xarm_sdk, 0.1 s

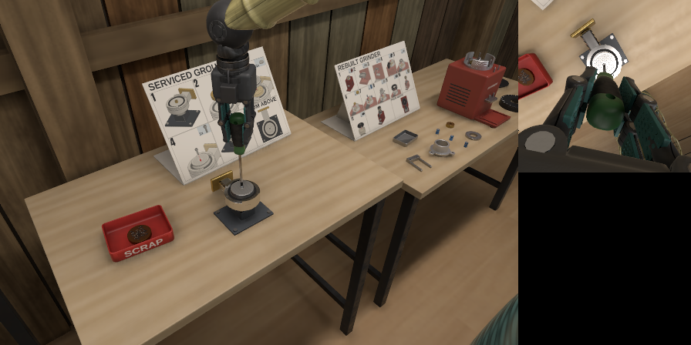R 771 123 260, 2 -2 -100, -54 -84 0, 31. Camera 77 317 704, 74 -26 -62, -34 -94 -2
arm.set_servo_cartesian([771.0, 122.6, 260.0, 179.9, -1.6, -32.5])
arm.set_gripper_position(233)

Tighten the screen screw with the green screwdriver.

arm.set_servo_cartesian([771.9, 123.6, 257.8, 179.5, -2.2, -58.9])
arm.set_gripper_position(164)
